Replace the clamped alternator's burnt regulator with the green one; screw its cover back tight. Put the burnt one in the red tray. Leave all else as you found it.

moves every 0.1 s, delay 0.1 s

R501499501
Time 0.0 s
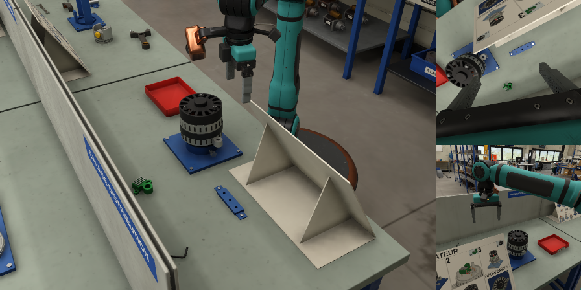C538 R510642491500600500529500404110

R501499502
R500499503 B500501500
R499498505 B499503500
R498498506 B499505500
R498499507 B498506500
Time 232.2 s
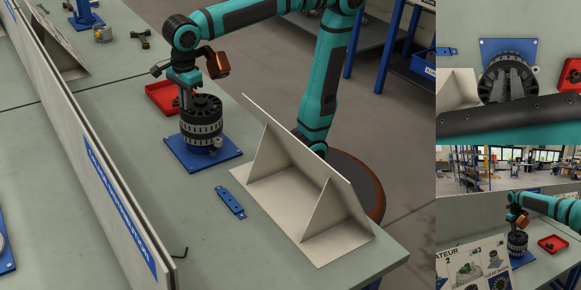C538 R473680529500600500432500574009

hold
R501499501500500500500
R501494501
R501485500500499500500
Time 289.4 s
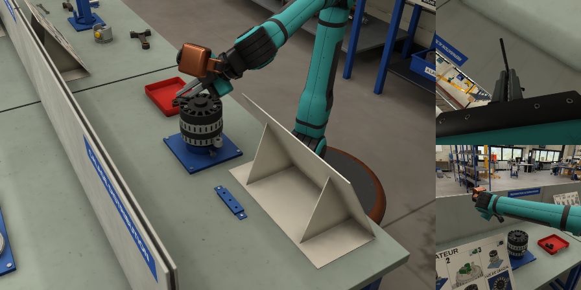C538 R472649491420560502553573456005

R499498457527477490500
R499499472518484493500
R499499482512488495500
R499502480513487495500
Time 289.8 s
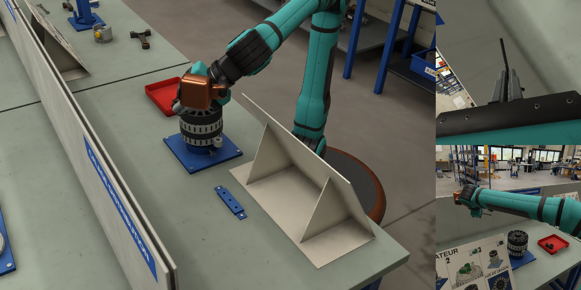C538 R472649477427568503568573496005

R499505470518482493500
R499516456526474490500
R498527445530468487500
R498541443531465486500
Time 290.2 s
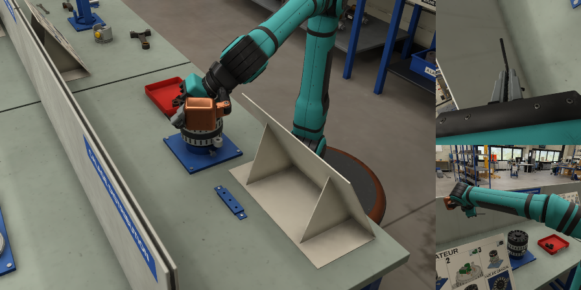C538 R471652465433574504571564530005

R498551446528465487500
R499560454524468488500
R500565460520472489500
R500568464517475490500
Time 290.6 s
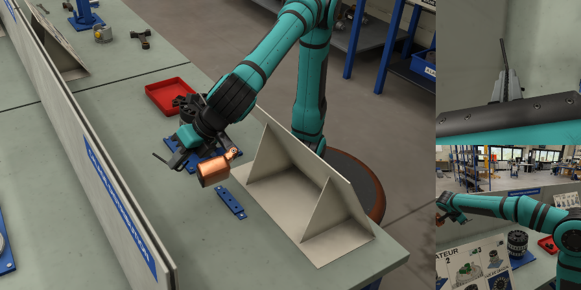C538 R470671446443582505558535574005

R499569466515477491500
R499565469513478492500
R499561473512480493500
R500554476510482493500
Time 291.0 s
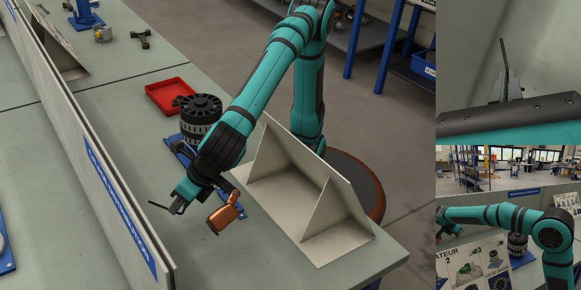C538 R470695434450587506537515592005

R500548480509484494500
R500541483507487495500
R500535487505490496500
R501528492503493497500
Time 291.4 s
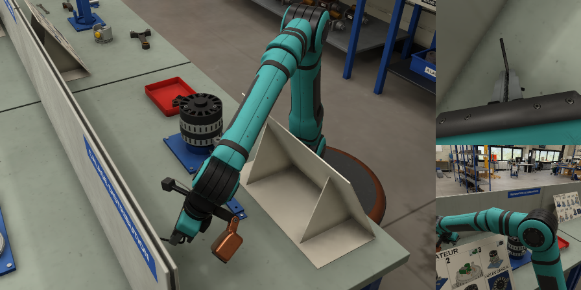C538 R469712427455589507520502598005

R501522495
R501517499
R500513500500499500500
R500509501
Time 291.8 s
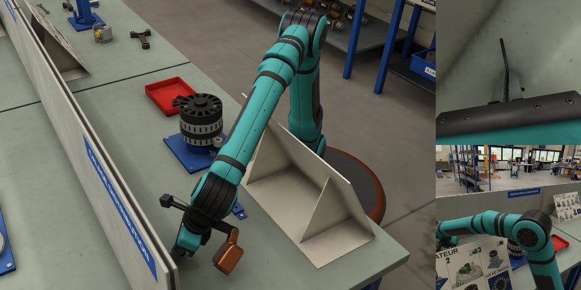C538 R469720425457590507515500599005

hold
hold
hold
R501499501500500500517
hold
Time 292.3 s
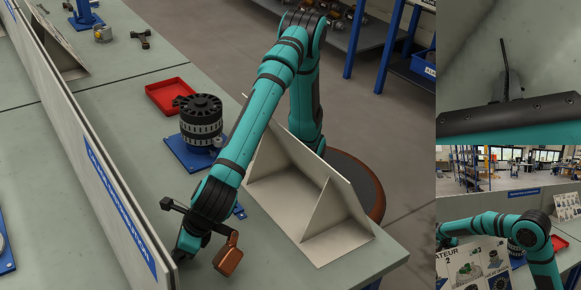C538 R469722425457590506514500599005

hold
R500499501
R500493501
R500483501
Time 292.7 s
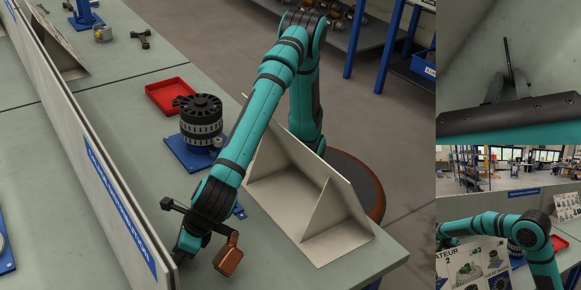C538 R469722425457590506514500599022

R502468501500500498510
R505452501499500494500
R507440500498500489513
R509432499497500485500
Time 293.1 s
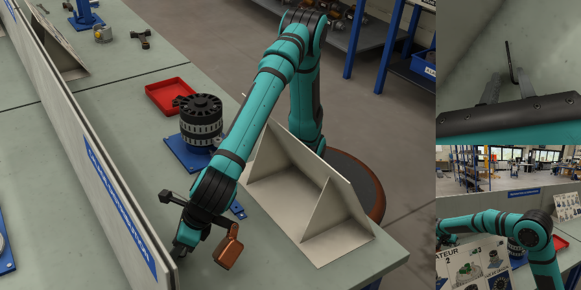C538 R470714425459591506514499599032

R510431499498500484511
R511434499498500484500
R509443500498500486504
R507456500498500489500
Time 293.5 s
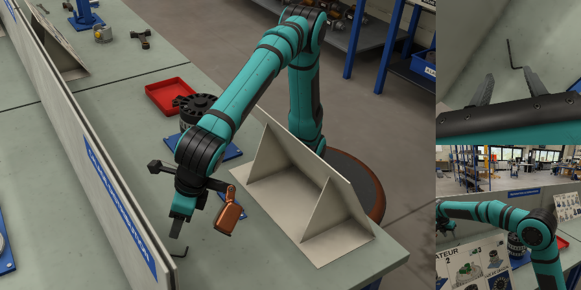C538 R473691424476597504514500599056

R505471500499500492500
R503485500
hold
hold
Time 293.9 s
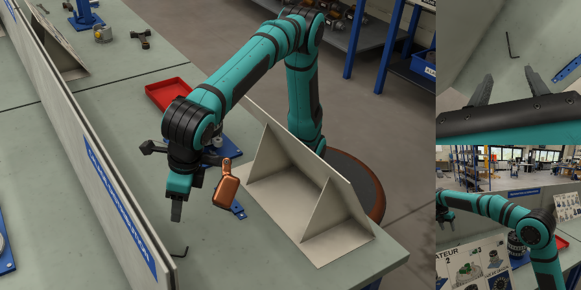C538 R475679424487599502514500599060

hold
hold
hold
R501498503
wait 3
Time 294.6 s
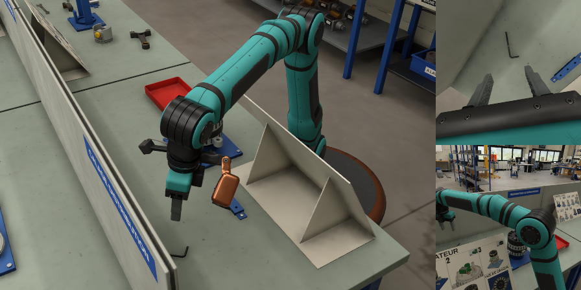C538 R475678424487599502514500599060

hold
hold
hold
hold
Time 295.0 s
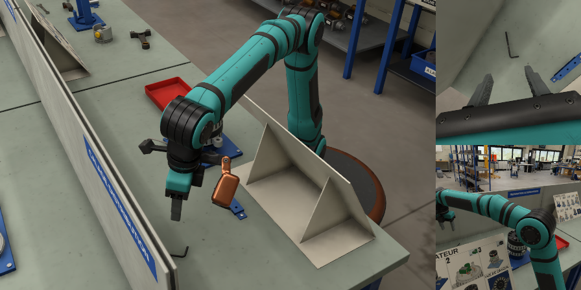C538 R475678424487599502514500599060

hold
hold
hold
hold
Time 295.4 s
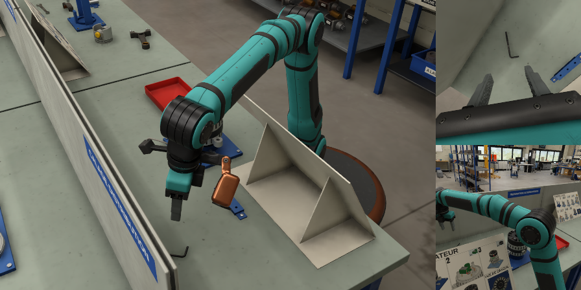C538 R475678424487599502514500599060

done
